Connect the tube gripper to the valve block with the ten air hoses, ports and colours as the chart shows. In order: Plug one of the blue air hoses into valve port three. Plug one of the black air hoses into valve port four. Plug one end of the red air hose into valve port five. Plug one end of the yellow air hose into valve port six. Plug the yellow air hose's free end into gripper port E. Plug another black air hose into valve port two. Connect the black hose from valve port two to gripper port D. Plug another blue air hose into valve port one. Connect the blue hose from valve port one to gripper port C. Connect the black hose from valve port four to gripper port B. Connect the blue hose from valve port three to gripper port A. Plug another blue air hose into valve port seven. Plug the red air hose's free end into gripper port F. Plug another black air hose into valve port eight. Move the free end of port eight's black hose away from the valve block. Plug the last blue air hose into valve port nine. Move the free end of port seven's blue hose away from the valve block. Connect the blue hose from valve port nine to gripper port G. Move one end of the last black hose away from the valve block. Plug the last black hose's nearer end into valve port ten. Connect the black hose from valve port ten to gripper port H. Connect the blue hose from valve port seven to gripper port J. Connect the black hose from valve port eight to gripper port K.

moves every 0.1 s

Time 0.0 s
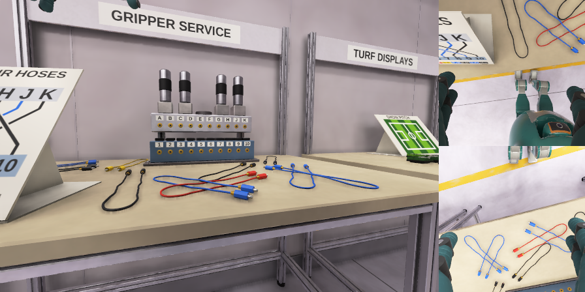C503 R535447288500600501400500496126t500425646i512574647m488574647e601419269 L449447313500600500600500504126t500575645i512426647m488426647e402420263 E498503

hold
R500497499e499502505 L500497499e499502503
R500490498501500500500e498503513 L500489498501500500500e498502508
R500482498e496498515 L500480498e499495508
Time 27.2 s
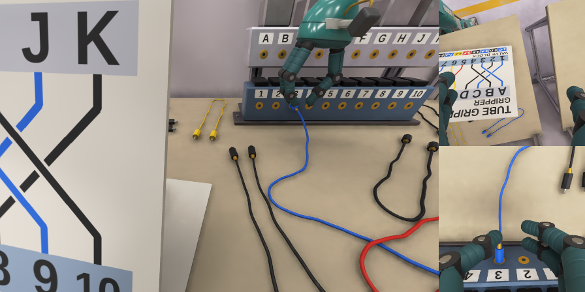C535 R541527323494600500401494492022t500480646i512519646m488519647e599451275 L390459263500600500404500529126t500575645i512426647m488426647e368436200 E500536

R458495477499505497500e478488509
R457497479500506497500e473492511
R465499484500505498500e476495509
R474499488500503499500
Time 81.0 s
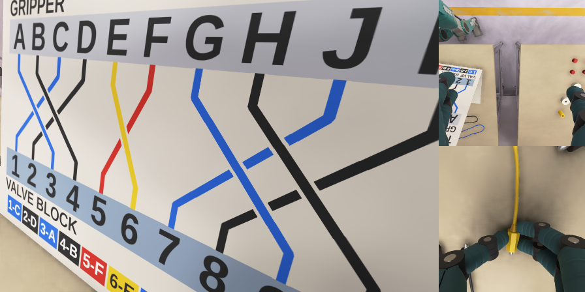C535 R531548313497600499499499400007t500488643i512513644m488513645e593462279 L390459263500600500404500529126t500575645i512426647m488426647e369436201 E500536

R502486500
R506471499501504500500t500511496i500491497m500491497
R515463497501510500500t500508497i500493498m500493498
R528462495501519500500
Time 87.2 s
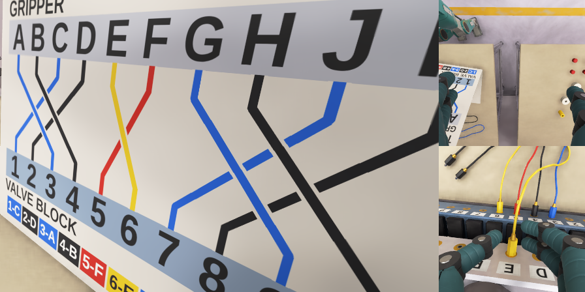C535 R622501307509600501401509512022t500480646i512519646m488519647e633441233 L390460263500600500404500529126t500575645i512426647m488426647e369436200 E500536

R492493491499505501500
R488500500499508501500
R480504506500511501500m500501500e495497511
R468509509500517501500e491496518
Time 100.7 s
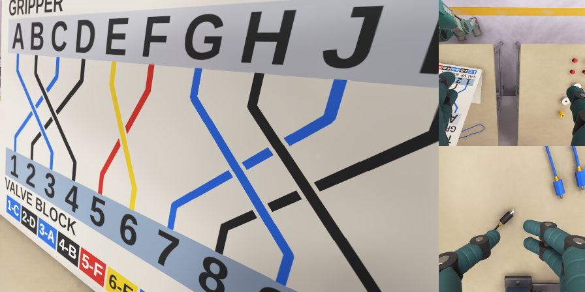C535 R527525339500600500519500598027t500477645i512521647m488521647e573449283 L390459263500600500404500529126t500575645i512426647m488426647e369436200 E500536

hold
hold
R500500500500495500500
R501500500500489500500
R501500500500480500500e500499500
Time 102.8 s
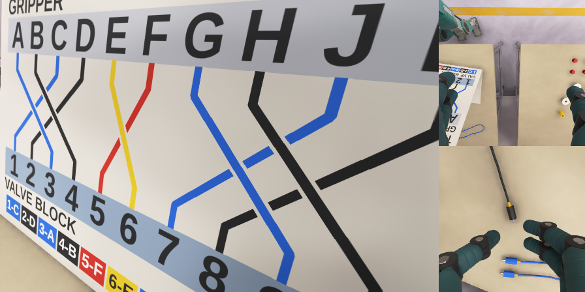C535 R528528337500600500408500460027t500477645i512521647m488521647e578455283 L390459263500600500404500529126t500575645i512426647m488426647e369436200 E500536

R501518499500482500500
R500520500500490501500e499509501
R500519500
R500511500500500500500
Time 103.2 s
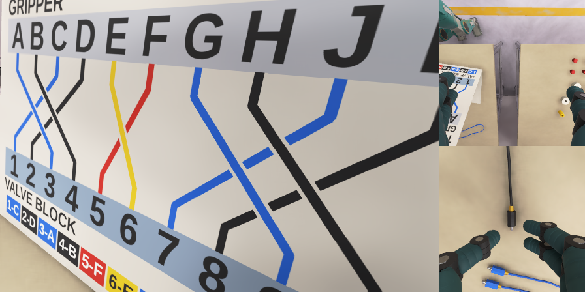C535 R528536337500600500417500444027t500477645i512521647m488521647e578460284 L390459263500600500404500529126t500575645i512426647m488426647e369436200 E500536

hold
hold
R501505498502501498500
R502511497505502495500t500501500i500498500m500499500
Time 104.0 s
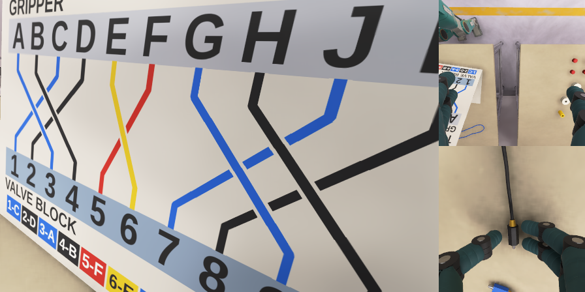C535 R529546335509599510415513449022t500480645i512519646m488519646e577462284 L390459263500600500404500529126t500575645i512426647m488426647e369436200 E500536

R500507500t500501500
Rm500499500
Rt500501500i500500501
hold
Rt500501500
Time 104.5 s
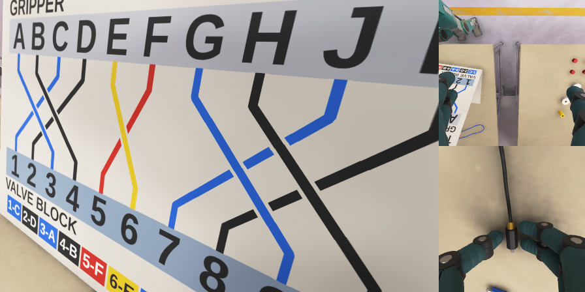C535 R528547335510599510415514449018t500482645i512516645m488517646e577463284 L390459263500600500404500529126t500575645i512426647m488426647e369436200 E500536

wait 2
Rt500501500m500500501
Ri500500501
hold
Rt500501500m500499500
hold
Ri500500501
Rm500499500
hold
Rt500501499
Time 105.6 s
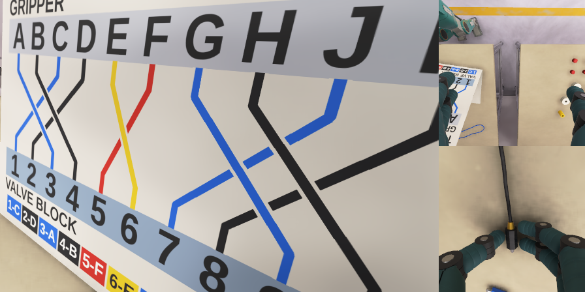C535 R529547335510599510415514449014t500484644i512515646m488516646e577463284 L390459263500600500404500529126t500575645i512426647m488426647e369436200 E500536

Ri500500501
Rt500501500
hold
hold
Rm500499500
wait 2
Ri500500501
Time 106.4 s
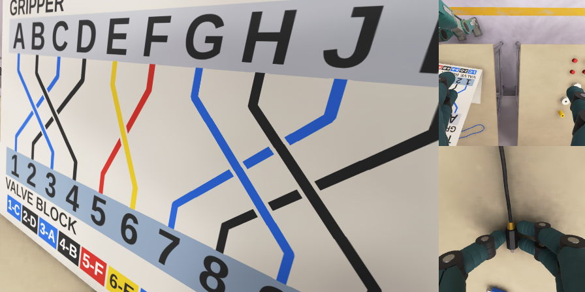C535 R529547335510599510415514449013t500484645i512514646m488515646e577463284 L390459263500600500404500529126t500575645i512426647m488426647e369436200 E500536

Rt500501500
hold
hold
R501503501499500501500m500499500
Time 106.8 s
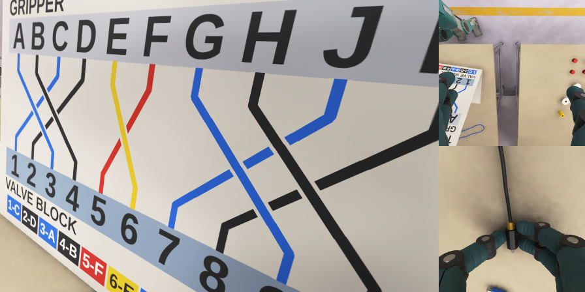C535 R529547335510599510415514449013t500485645i512514646m488515646e577463284 L390459263500600500404500529126t500575645i512426647m488426647e369436200 E500536

R503506502496500506500
R505509503493500511500
R506508503495500509500
R504508502
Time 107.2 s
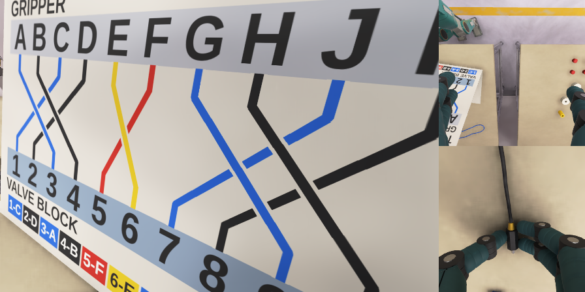C535 R529548336498600503414500448011t500486644i512514645m488515646e580466284 L390459263500600500404500529126t500575645i512426647m488426647e369436201 E500536

hold
Ri500499501
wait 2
R502506500t500503499i500496499m500496499
R502504500t500510496i500491497m500491497
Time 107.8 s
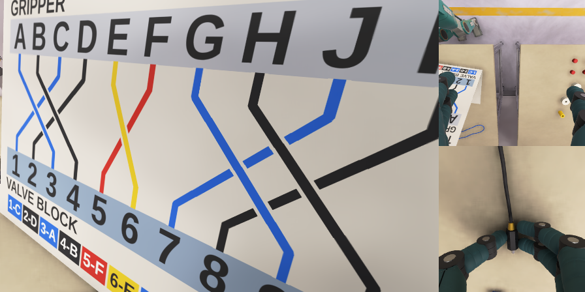C535 R529548336498600503414500448011t500486644i512514645m488514646e580466283 L390460263500600500404500529126t500575645i512426647m488426647e369436201 E500536

Rt500516493i500486495m500486495
Rm500487495
hold
hold
hold
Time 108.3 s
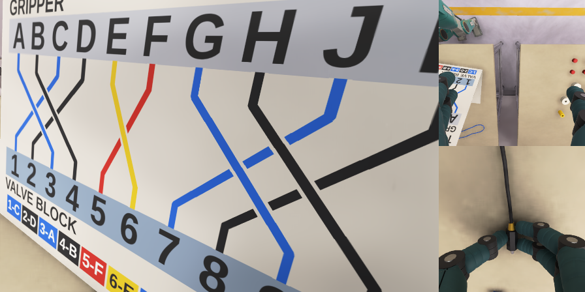C535 R530548336498600503414500448008t500487644i512512645m488512645e581466283 L390459263500600500404500529126t500575645i512426647m488426647e369436200 E500536

R500500500
hold
hold
hold
Rt500509496i500493497m500493497
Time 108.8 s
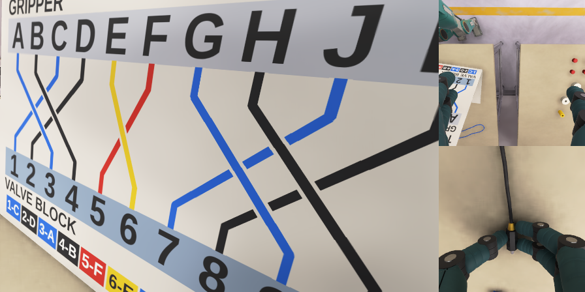C535 R530548336498600503415500448008t500487644i512512645m488512645e581466283 L390459263500600500404500529126t500575645i512426647m488426647e369436200 E500536

Rt500502500i500499500m500499500
Rt500499500i500501500m500501500
Rt500498500i500502500m500502500
hold
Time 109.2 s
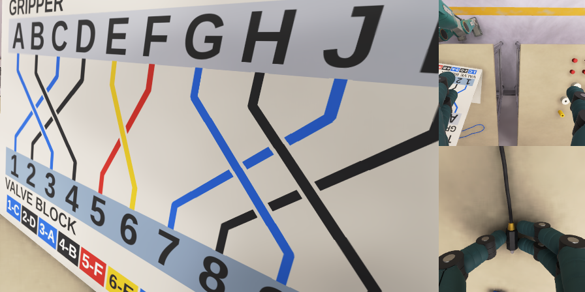C535 R530548336498600503414500448013t500485645i512514645m488514646e581466283 L390459263500600500404500529126t500575645i512426647m488426647e369436200 E500536

hold
R500501500
hold
R500500500t500499500i500502500m500501500
R499496501499500500500
R498490502498500499500t500497500i500503500m500503500
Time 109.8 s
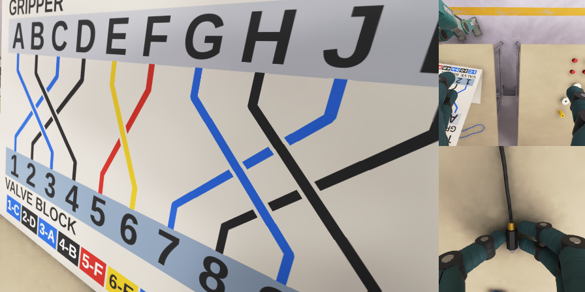C535 R529547336498600503414500448015t500484644i512516645m488515646e580466283 L390459263500600500404500529126t500575645i512426647m488426647e369436200 E500536

R497482503t500496500i500503500m500504500
R496479503498500499500t500495501i500504501m500505501
R497483502498500499500i500504501
R498489502
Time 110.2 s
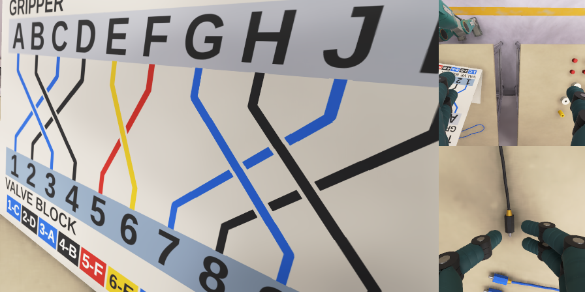C535 R528539337500600500414500448024t500479645i512520646m488520646e578462284 L390459263500600500404500529126t500575645i512426647m488426647e369436200 E500536

R500496501
R500499500t500499500m500501500
hold
hold
R502506499
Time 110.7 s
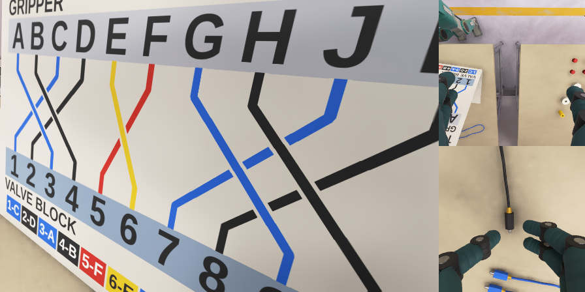C535 R528537337500600500414500448026t500478645i512521646m488521647e578462284 L390459263500600500404500529126t500575645i512426647m488426647e369436200 E500536

R504513497501501501500
R505520496502501501500t500504499i500498499m500497499
R504523497502501501500t500503500i500497500m500497500e506507499
R502520498t500503499m500497499
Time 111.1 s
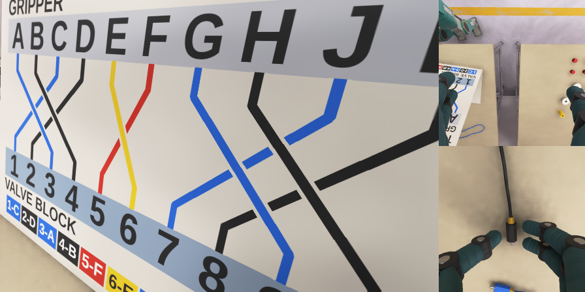C535 R530545336499600502414500449022t500480645i512520646m488519646e580465283 L390459263500600500404500529126t500575645i512426647m488426647e369436200 E500536

R501514499t500509497i500493498m500493498
R500507500t500502500i500499500m500499500
Rt500505499i500497500m500496500
Rt500503499i500497500
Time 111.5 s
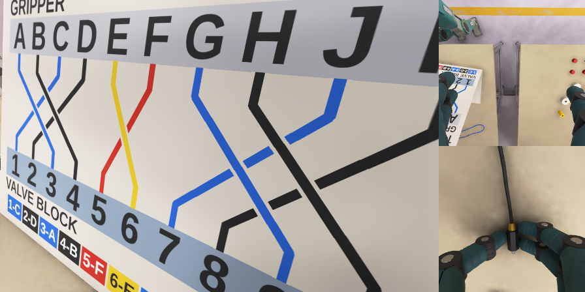C535 R530548336498600502414500449013t500485644i512516645m488516645e580466284 L390459263500600500404500529126t500575645i512426647m488426647e369436201 E500536

R501505500t500508497i500493499m500493498
Rt500513494i500489497m500489496
Rt500513495m500489496
Rt500513495i500489497m500489496
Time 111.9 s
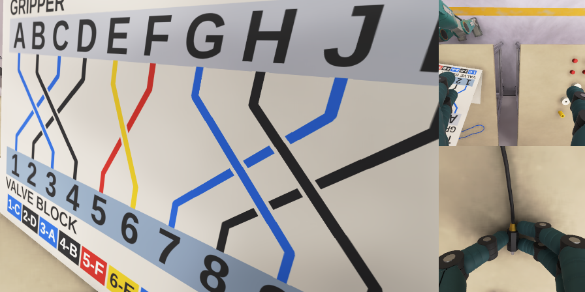C535 R529548336498600502414499449008t500488643i512514644m488513645e580466284 L390459263500600500404500529126t500575645i512426647m488426647e369436201 E500536

hold
Ri500488496m500488496
hold
hold
R502497501
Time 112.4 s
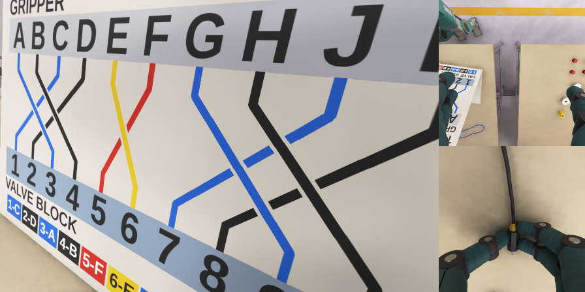C535 R529548336498600502414499449008t500488643i512514645m488513645e580466284 L390459263500600500404500529126t500575645i512426647m488426647e369436201 E500536

R503487500
R505471496501502500500t500511495i500490497m500490496
R510460488501503499500t500508497i500493498m500493498
R518458478501504498500e527467487
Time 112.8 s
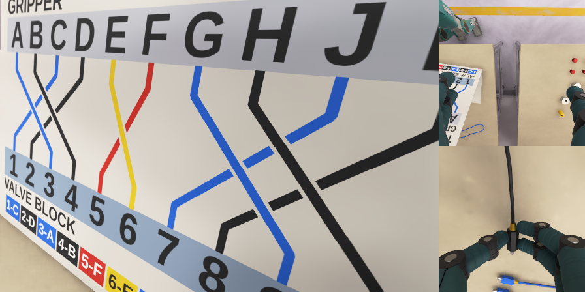C535 R533534332500600504412501452009t500488644i512514645m488513646e585459282 L390459263500600500404500529126t500575645i512426647m488426647e369436200 E500536

R525460470500506498500t500509496i500492497m500492497e533466482
R529461466500507497500t500511495i500490496m500490496
R531462464500508497500t500513494i500489496m500489496
R531461464500508497500t500514493m500489495
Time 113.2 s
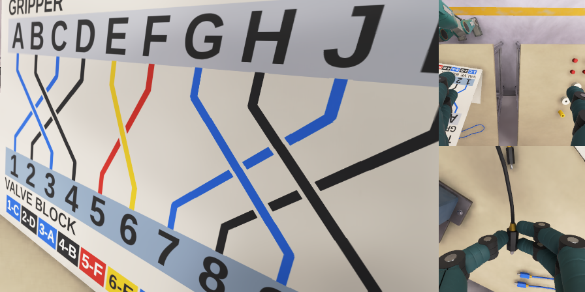C535 R546517318504600505408506462008t500488644i512513645m488513645e601445272 L390459263500600500404500529126t500575645i512426647m488426647e369436200 E500536

R530461464500508497500t500515493i500488495m500488495
R530462464500508497500
R530462465499508497500e526478466
R531462465499508497500
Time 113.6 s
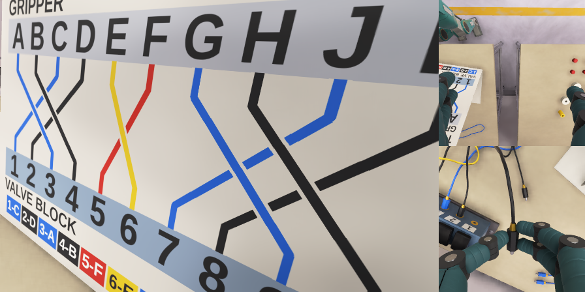C535 R560500302509599506404510473008t500488644i512513645m488513645e614435258 L390459263500600500404500529126t500575645i512426647m488426647e369436200 E500536

R533462466499508497500
R536465467499509497500
R539467469499510496500
R542472473499510495500
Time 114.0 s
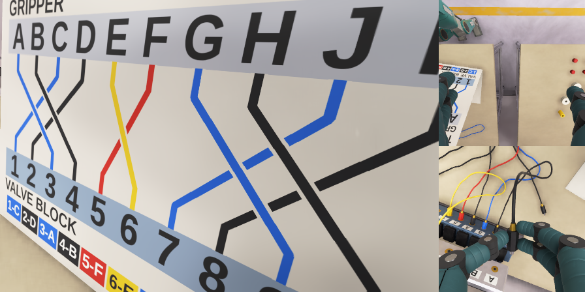C535 R577485288515599505402515487008t500488644i512513645m488513645e625431241 L390459263500600500404500529126t500575645i512426647m488426647e369436200 E500536

R545480480499511495500
R544495493499511495500
R540509506499510496500t500512495i500489496m500490496
R536524519499509496500t500510496i500491497m500491497
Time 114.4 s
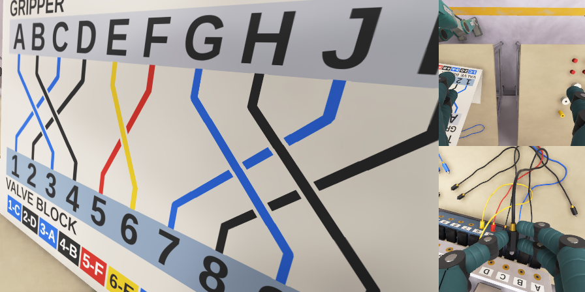C535 R595485287521598501402521502008t500488644i512513645m488513645e632434230 L390459263500600500404500529126t500575645i512426647m488426647e369436200 E500536

R533535528499508496500e500506510
R531539532500507496500t500512494i500490496
R528538533500506497500t500514494i500488496m500489496
R523534533500505498500t500515493i500487495m500488495
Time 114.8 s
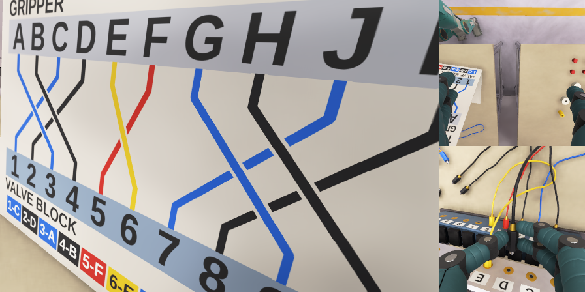C535 R608501301525597497404525512008t500488644i512513646m488513646e631438236 L390459263500600500404500529126t500575645i512426647m488426647e369436200 E500536

R517527532501503498500
R510519525t500515493
R505512518
R502506509t500513494i500489495m500489496
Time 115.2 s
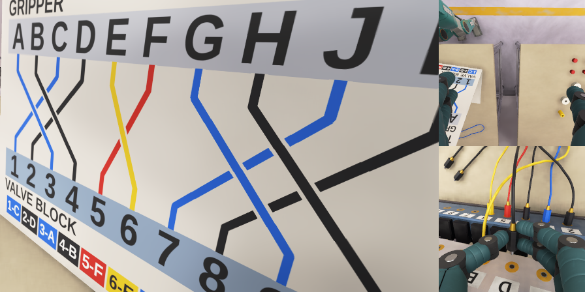C535 R612509310526596497405526514008t500488644i512513646m488513646e628441244 L390459263500600500404500529126t500575645i512426647m488426647e369436200 E500536

R500502503t500510496i500491497m500492497
hold
hold
hold
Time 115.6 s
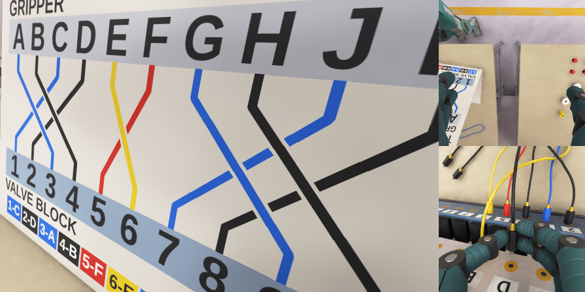C535 R612509311526596498405526514008t500488644i512513646m488513646e627442245 L390459263500600500404500529126t500575645i512426647m488426647e369436200 E500536

hold
hold
hold
hold
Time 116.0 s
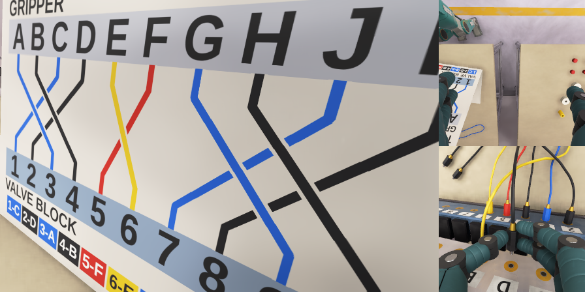C535 R612509311526596498405526514008t500488644i512513646m488513646e627442245 L390459263500600500404500529126t500575645i512426647m488426647e369436200 E500536

hold
R501499504499501500500
R502499508
R501499509499501501500
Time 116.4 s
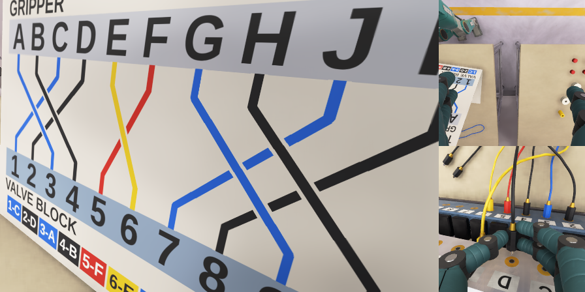C535 R613509313526596497405526515008t500488644i512513646m488513646e627442246 L390459263500600500404500529126t500575645i512426647m488426647e369436200 E500536

R501499508
R502499507
R502500506e496497505
R502500505
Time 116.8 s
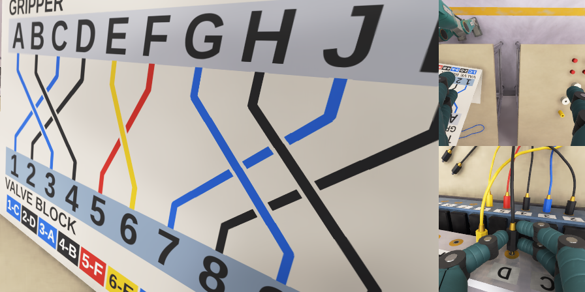C535 R613508316525597496405526515008t500488644i512513646m488513646e625441249 L390459263500600500404500529126t500575645i512426647m488426647e369436201 E500536

R502499506t500511495i500490496
R502498507t500513495i500488495m500490497
R503499509t500515493i500487494m500488496
R503499510t500515493i500486494m500487495
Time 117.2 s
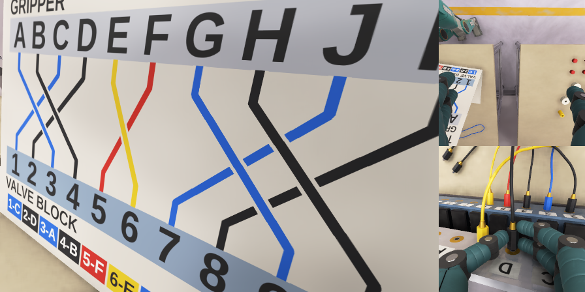C535 R614508317525597495405526515008t500488644i512514646m488513646e624441250 L390459263500600500404500529126t500575645i512426647m488426647e369436201 E500536

R504499511
R504500512i500487495
R504500512
R504498511
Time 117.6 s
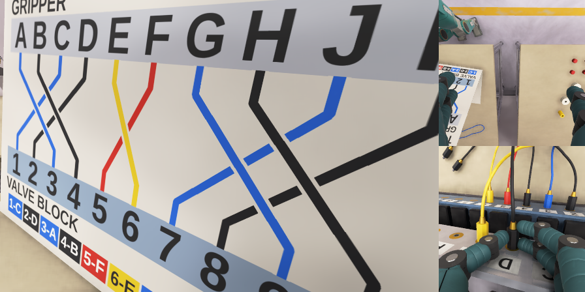C535 R614508319525597494404526514008t500489644i512514646m488513646e623442252 L390459263500600500404500529126t500575645i512426647m488426647e369436201 E500536

hold
R504498511
hold
hold
hold
